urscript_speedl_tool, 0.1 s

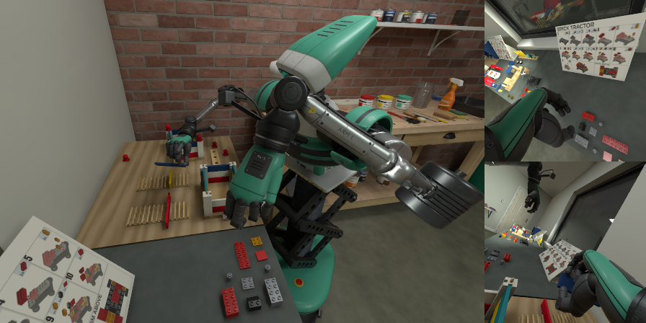R -202 440 684, 3 73 -68, -18 -67 -72, 15, tips 16 25 108, 17 65 109, 6 45 63, -10 43 56, -22 42 51. L 13 303 325, 0 97 26, 45 -23 86, 26, tips 15 -27 124, 23 -67 125, 6 -67 125, -10 -40 66, -22 -39 60. Base. Camera 1385, 2 52 86, 100 -3 0

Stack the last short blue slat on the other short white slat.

speedl(in_tool([0.140, 0.062, -0.016, -0.32, 0.29, -0.64]), a=5) # right
rq_move(254) # right
set_thumb([0.000, 0.000, 0.000]) # right
set_index([0.000, 0.000, 0.000]) # right
set_middle([0.000, 0.000, 0.000]) # right
set_ring([0.000, 0.000, 0.000]) # right
set_little([0.000, 0.000, 0.000]) # right
speedl(in_tool([0.167, 0.094, 0.065, -0.09, 0.12, -0.36]), a=5) # left
rq_move(187) # left
set_thumb([0.000, 0.000, 0.000]) # left
set_index([0.000, 0.000, 0.000]) # left
set_middle([0.000, 0.000, 0.000]) # left
set_ring([0.000, 0.000, 0.000]) # left
set_little([0.000, 0.000, 0.000]) # left
set_base([0.000, 0.000, 0.00])
